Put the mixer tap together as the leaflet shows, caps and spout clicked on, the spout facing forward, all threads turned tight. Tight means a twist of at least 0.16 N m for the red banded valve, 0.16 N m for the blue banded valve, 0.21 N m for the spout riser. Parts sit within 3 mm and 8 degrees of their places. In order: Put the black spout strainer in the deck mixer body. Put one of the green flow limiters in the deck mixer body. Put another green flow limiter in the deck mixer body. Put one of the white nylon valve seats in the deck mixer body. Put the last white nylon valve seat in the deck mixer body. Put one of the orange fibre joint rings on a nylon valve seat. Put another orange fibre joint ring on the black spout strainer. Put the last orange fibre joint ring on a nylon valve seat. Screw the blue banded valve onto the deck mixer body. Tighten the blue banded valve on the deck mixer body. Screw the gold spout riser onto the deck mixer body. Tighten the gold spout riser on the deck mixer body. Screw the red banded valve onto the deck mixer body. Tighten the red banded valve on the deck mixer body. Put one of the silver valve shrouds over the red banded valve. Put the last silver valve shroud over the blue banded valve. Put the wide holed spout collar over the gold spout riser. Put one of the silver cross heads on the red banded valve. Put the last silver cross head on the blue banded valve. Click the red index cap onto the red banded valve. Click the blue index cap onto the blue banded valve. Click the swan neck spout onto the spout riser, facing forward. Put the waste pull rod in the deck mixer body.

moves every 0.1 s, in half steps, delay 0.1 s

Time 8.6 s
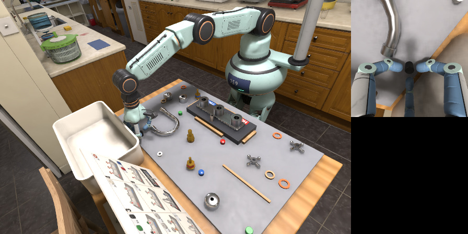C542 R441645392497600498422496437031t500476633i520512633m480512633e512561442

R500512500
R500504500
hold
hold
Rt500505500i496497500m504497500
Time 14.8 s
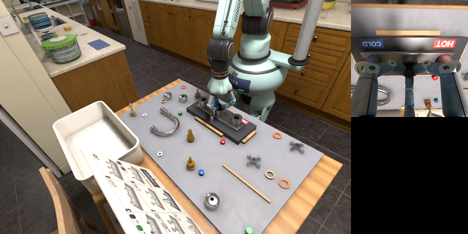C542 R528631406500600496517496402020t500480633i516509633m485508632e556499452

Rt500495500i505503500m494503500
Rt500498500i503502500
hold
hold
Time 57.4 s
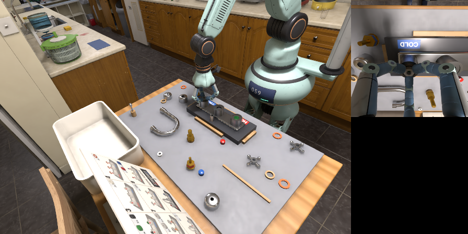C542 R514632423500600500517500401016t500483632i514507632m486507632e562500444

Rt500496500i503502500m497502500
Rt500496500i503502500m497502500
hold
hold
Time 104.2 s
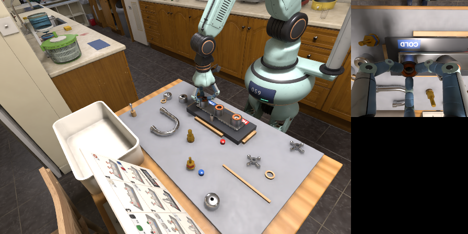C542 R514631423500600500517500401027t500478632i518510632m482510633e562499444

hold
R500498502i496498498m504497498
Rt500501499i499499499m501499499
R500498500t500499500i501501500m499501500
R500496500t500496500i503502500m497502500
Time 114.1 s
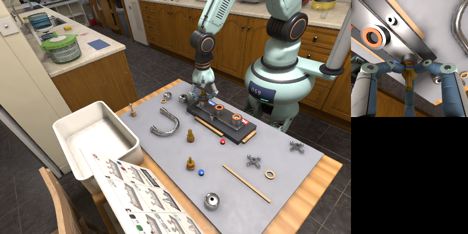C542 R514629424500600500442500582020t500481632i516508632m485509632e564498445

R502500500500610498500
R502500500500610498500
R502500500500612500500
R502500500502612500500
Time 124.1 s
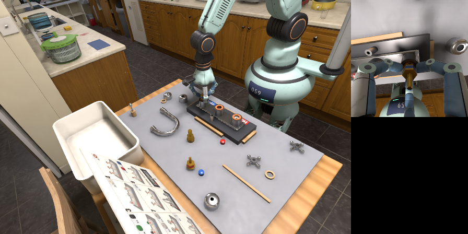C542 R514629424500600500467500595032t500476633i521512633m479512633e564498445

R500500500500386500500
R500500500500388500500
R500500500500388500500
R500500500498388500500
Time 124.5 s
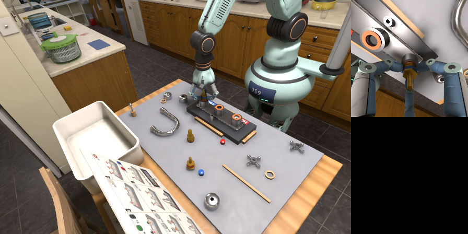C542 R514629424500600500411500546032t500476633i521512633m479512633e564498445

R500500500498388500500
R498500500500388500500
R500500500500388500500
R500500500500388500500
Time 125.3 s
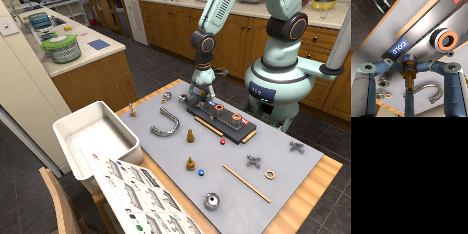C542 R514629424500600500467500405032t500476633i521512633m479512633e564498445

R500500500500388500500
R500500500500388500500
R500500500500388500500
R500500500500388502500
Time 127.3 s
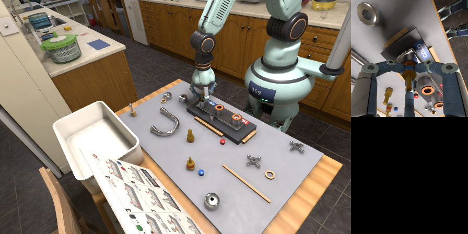C542 R514629424500600500591500458023t500480633i517510633m483510633e564498445

Ri496497500m500500499
Rt500503498i496498497m505497497
Rt500510494i489494491m512493491
Rt500512493i486492489m516491489
R500500500500526500500
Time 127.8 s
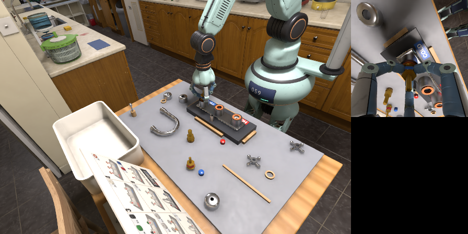C542 R514629424500600500591500458020t500481632i515509632m484509632e564499445

R500498500500572500500m514492490
R500498502500602500500
R500498502500612500500t500511493i485492488m516490488
R500498502500616498500t500513492i483490487m517489486
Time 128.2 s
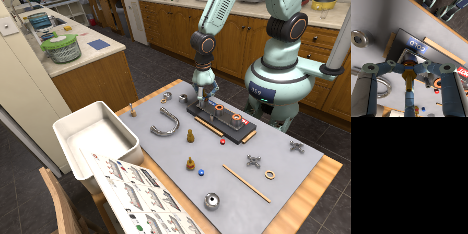C542 R514630424500600500543500410020t500482632i515509632m485509632e564498445

R500498502500614498500t500514491i481489485m519488484
R500498502500612500500
R500498502500614500500i481489484m519487484
R500498502500616500500
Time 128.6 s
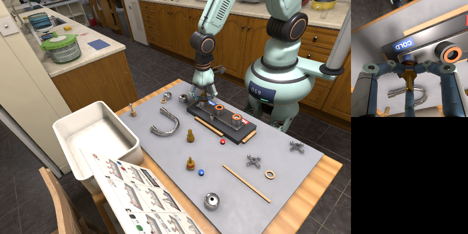C542 R514630424500600500459500409019t500482632i515509632m485509632e563499445

R502498502500614500500
R502498502500614500500
R502498502498614500500
R502498502498614500500
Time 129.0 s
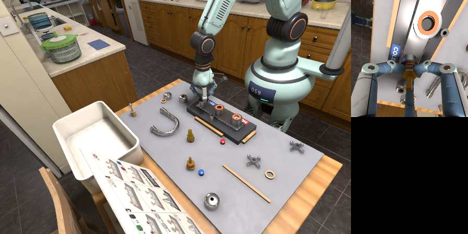C542 R514630424500600500404500472019t500482632i515509632m485509632e564499445

R502498502500616498500
R502498502500616498500
R502498502500614500500
R502498500500614500500
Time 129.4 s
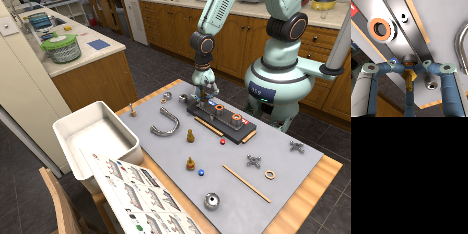C542 R514630424500600500417500556019t500482632i515509632m485509632e563499445

R502498500500614500500
R502498500500614500500
R502498500500612500500
R502498500500614500500
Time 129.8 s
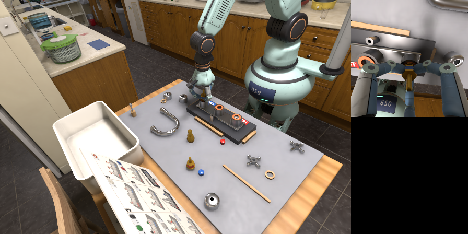C542 R514630424500600500490500599019t500482632i515509632m485509632e563499445

R502498500500614500500
R502498500500614500500
R502498500500614500500
R500498500500588500500
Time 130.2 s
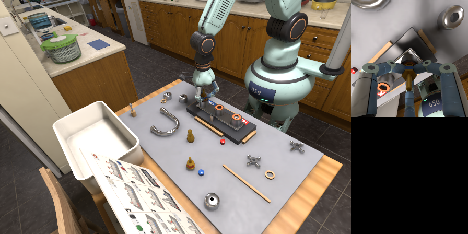C542 R514630424500600500570500572019t500482632i515508632m485509632e563499445

R500498500500540500500i480490484m518486484
Rt500512492i482491486m516487486
Rt500509494i486493489m513489489
hold
hold
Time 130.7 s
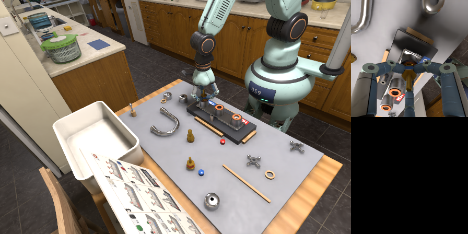C542 R514630424500600500581500558020t500482632i515508632m485509632e563499445

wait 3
R500496500500498500500t500505497i492496495m507494495
R500496500500496500500t500499500i499500500m501500500
R500498498500496500500t500498500i502501500m498501500
R500498498500496500500t500496500i504502500m497502500
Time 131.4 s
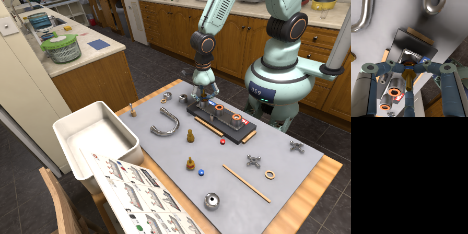C542 R514629424500600500580500560023t500480633i516509633m483510633e564499445

R500500500500492500500t500496499m497502499
R500500500500482500500
R500500500500446500500t500499500i502501500m498501500
R500500500500408500500
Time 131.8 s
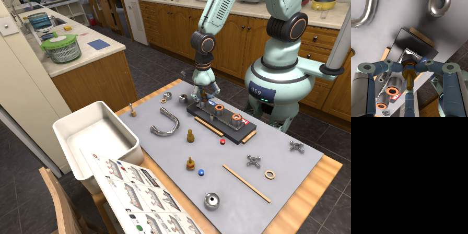C542 R514629424500600500565500576030t500476632i519511632m481511632e564498445

R500500500500394500500
R500500500500390500500i501501500
R500500500500388500500
R500500500500388500500
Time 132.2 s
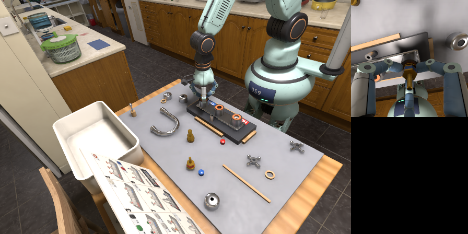C542 R514629424500600500487500599031t500476632i521512633m480511632e563499445

R500500500500388500500
R500500500500388500500
R500500500500388500500
R500500500500390500500
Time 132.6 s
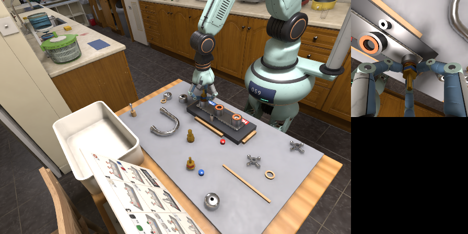C542 R514629424500600500416500554031t500476632i521512633m480511632e563499445

R500500500498390500500
R500500500498390500500
R500500502500390500500
R500500500500388502500
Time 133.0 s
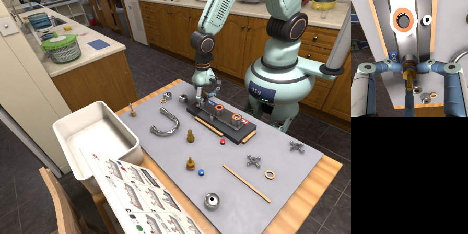C542 R514629424500600500407500463031t500476632i521512633m480511632e563499445

R500500500500388502500
R500500500500388500500
R500500500500388500500
R500500500500388500500
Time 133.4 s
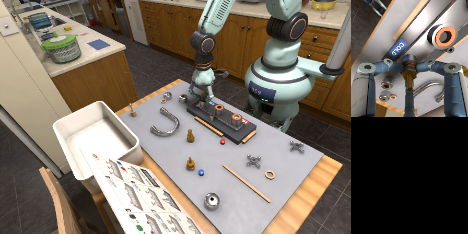C542 R514629424500600500467500406031t500476632i521512633m480511632e564499445

R500500500500388500500
R500500500500386500500
R500500500500388502500
R500500500500390502500
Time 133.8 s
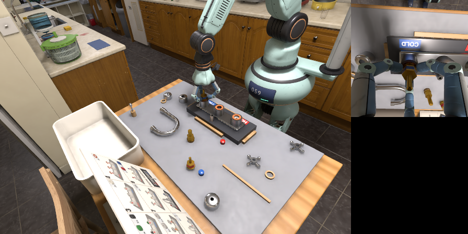C542 R514629424500600500541499409031t500476632i521512633m480511632e564499445

R500500500500388500500
R500500500500396500500
R500500500500434500500
hold
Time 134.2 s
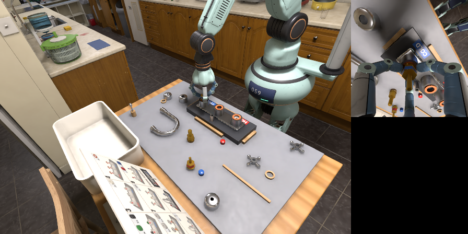C542 R514629424501600500590499457031t500476632i521512633m480511632e563499445

hold
hold
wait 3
R500502500
hold
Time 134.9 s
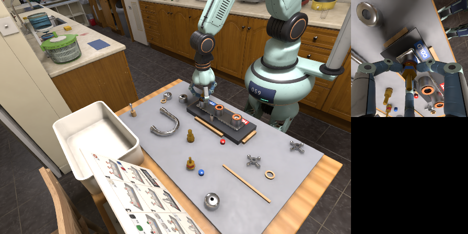C542 R514630424501600500591499458031t500476632i521512633m480511632e563499445

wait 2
Rt500505500i496497500m504498500
hold
Rt500504500i496498500m504498500
Rt500498500i495498500m504498500
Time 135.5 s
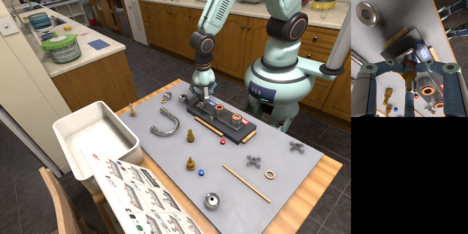C542 R514630424501600500591499458024t500480632i518510633m483510633e563499445

Rt500498500i495498500m500500499
Rt500502499i497498498m504498498
Rt500509496i489494492m512493492
Rt500514492i483490486m518490486
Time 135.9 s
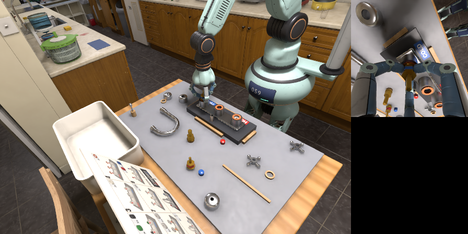C542 R514630424501600500591499458021t500481632i515508632m484509632e563499445

R500500500500524500500t500510494i486492489m515492489
R500498500500570500500m514492490
R500498500500600500500
R500498502500610500500i485492489m515491489
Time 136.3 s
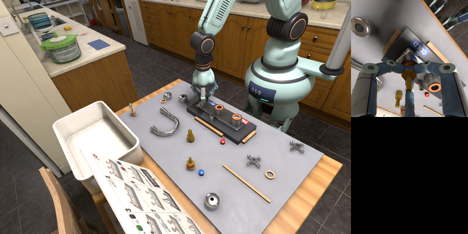C542 R514630424500600500563500423020t500481632i515508632m485509632e563499445

R500498502500610500500t500511493i484491487m517490487
R500498502500610500500t500513492i482490485m519489485
R500498502500610498500t500513491i481489484m520489484
R500498502500612498500
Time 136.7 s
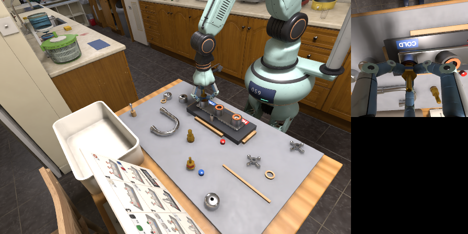C542 R514630424500600500484500401020t500482632i515509632m485509632e563499445

R500498502500610500500
R500498502500610500500
R500498502500610500500
R500498502500610500500
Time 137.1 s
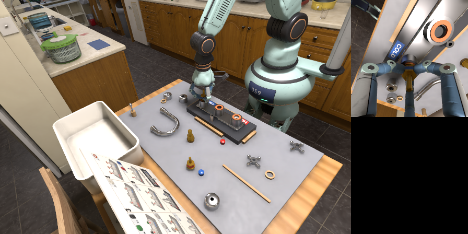C542 R514630424500600500415500447020t500482632i515509632m485509632e563499445

R502498502500610498500
R502498502500612498500
R502498502500612500500
R502498502500612500500
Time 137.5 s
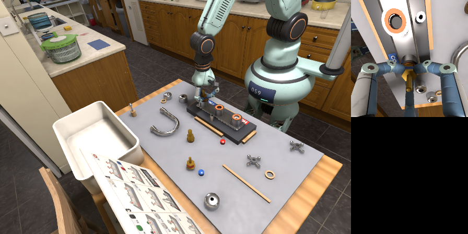C542 R514630424500600500404500528020t500482632i515509632m485509632e563499445

R502498502500610500500
R502498502500610500500
R502498500500594500500
R502498500500560500500
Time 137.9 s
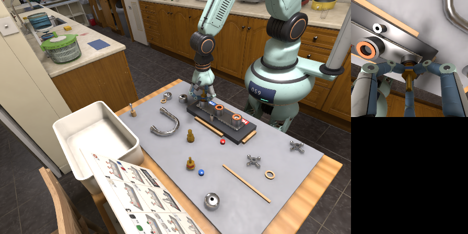C542 R514630424500600500453500588020t500482632i515508632m485509632e563499445

R502498500500538500500
R502498500500532500500i480490485
R502498500500532500500
R502498500500532500500
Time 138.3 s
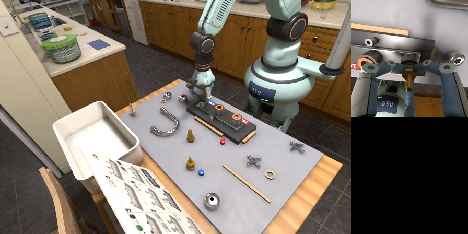C542 R514630424500600500480500598020t500482632i516508632m486510632e563499445

R500500500500526500500
R500500500500518500500
R500500500500514500500i479492484
R500500500498512500500
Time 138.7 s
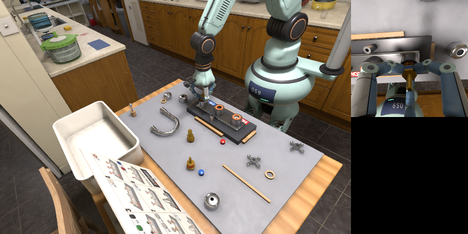C542 R514630424500600501492499600020t500482632i517508633m486510632e563499445

R500500500498512500500i478492484m518487484
R500500500500512500500
R500500500500512500500
R500500500500512498500
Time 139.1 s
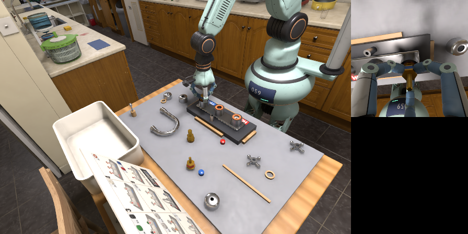C542 R514630424500600500500500600020t500482632i517508632m486510632e563499445

R500500500500512498500
R500500500500498500500
Rt500514490i477494484m517485484
hold
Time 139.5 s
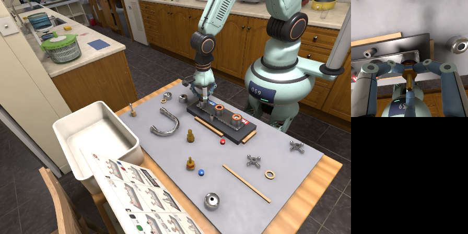C542 R514630424500600500500500600020t500482632i517508632m486511632e563499445

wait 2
Rt500510493i484494489m513489489
R500498500t500503498i494498497m504497497
R500496500t500499500i501501500m499501500
R500494500500498500500t500496500i503502500m497502500
R500484500500478502500t500494500i504503500m495503500
R500476500500456502500t500489500i509506499m489504499
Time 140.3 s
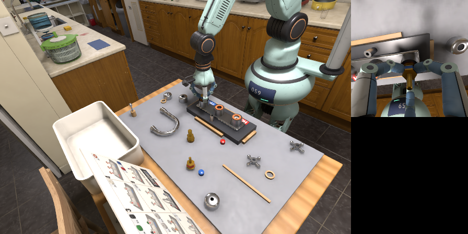C542 R514629424500600500497500600025t500479632i519509633m484512633e565498445

R502472500500444500500t500493500i506505500m491503500
R500470500500440500500m495501500
R500470500500442500500
R500472500500442500500
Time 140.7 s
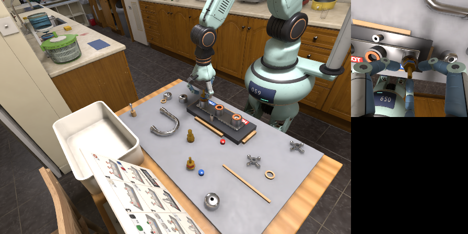C542 R514623424499600500456500590042t500470632i525514632m475515632e569495447

R500472500500442500500
R498472500500446500500
R500482500500466500500
hold
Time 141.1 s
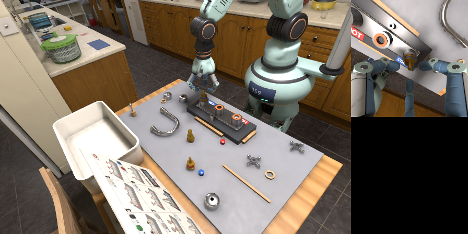C542 R514616424499600500423500564042t500470632i525514633m475515632e572493449

hold
hold
R494490486502488500500
R487484468502476500500
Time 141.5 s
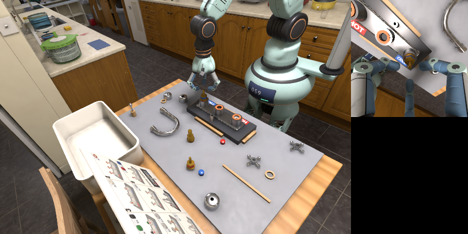C542 R514616424499600500421500562042t500470632i525514633m475515632e572493449

R481494450500464498500
R475510438500454498500
R469522427500446500500
R467528419498438500500
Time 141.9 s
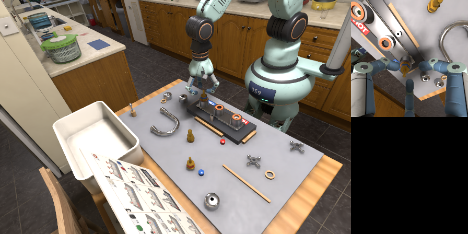C542 R509616412500600501406500535042t500470632i525514633m475515632e566498442

R469532419498438500500
R469534421498438502500
R469534425498442502500
R473534430500446502500
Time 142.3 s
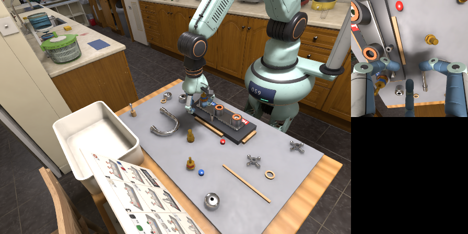C542 R502623394500600500401500488042t500470632i525514633m475515632e558508431

R477530440500452500500
R481526452498460500500
R487524464498472502500
R490522476498482502500
